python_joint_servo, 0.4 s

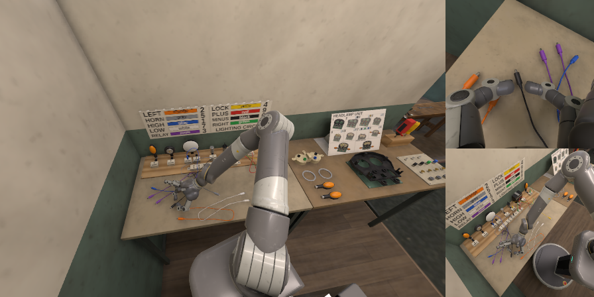R joints 42 66 42 120 34 16 -69, 512 181 37, 11 73 -68, 98 5 21, 16, tips 0 -21 158, 30 124 157, 0 18 160, -30 124 157. Torso joints 868. Base. Camera 13 123 890, 64 -29 -71, -41 -91 0
arm.servo_j([0.735, 1.151, 0.734, 2.092, 0.592, 0.285, -1.197])
arm.gripper.move(0.016)
arm.move_thumb(0.000, -0.021, 0.158)
arm.move_index(0.030, 0.124, 0.157)
arm.move_middle(0.000, 0.018, 0.160)
arm.move_ring(-0.030, 0.124, 0.157)
torso.move(0.868)
base.move(0.000, 0.000, 0.000)

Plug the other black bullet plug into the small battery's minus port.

arm.servo_j([0.705, 1.225, 0.740, 2.053, 0.606, 0.227, -1.193])
arm.move_thumb(0.000, -0.022, 0.159)
